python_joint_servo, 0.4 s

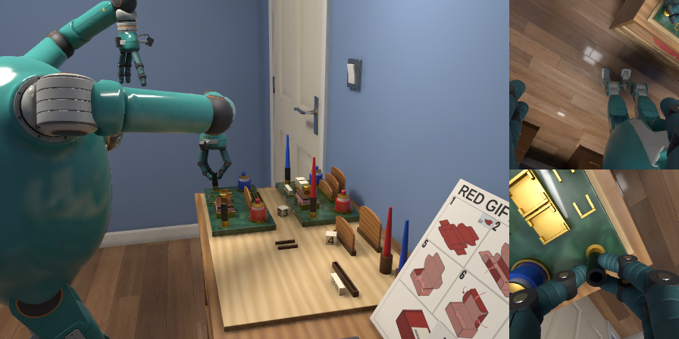R joints 85 20 -69 68 78 -89 -61, 501 24 87, 0 0 -100, -57 82 0, 7, tips 0 -13 145, 12 12 146, -12 11 146. L joints 97 79 -50 112 -63 112 -27, 358 254 383, 0 -1 -100, 0 -100 1, 126, tips 0 75 145, 12 -74 147, -12 -74 147. Torso joints 485. Base. Camera -181 -1047 507, 59 75 -31, 78 -62 -3
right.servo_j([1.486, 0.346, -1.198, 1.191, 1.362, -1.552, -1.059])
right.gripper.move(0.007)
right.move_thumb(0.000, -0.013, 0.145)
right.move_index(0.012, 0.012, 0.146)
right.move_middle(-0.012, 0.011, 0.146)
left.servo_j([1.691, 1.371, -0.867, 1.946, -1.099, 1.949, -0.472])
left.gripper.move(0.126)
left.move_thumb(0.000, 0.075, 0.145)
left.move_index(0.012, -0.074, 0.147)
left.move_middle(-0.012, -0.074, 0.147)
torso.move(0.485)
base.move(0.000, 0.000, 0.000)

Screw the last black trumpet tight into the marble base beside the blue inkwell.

right.servo_j([1.452, 0.333, -1.135, 1.204, 1.306, -1.599, -0.167])
right.gripper.move(0.000)
right.move_thumb(0.000, 0.001, 0.138)
right.move_index(0.012, 0.000, 0.141)
right.move_middle(-0.012, 0.002, 0.142)
left.servo_j([1.692, 1.372, -0.866, 1.948, -1.097, 1.949, -0.472])
